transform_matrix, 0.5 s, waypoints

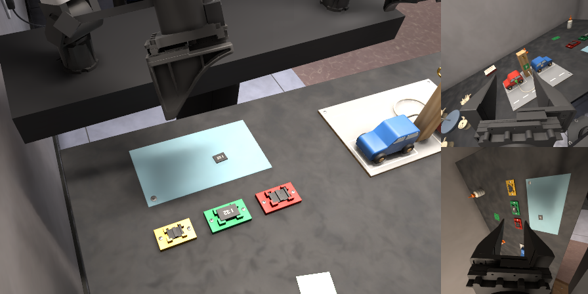R 339 -227 168, 50 5 -86, -83 32 -46, 41. L 281 315 199, 91 -34 -25, -40 -88 -26, 75. Camera 680 -345 522, -55 33 -77, 44 89 6
right matrix: -0.253 -0.828 0.500 0.339 -0.947 0.319 0.050 -0.227 -0.201 -0.461 -0.864 0.168; gripper: 0.041
left matrix: 0.129 -0.405 0.905 0.281 -0.335 -0.877 -0.344 0.315 0.933 -0.259 -0.249 0.199; gripper: 0.075

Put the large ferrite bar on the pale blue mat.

right matrix: -0.635 -0.528 0.564 0.386 -0.625 0.780 0.027 -0.195 -0.455 -0.335 -0.825 0.130
left matrix: 0.128 -0.404 0.906 0.281 -0.336 -0.877 -0.344 0.315 0.933 -0.260 -0.248 0.199
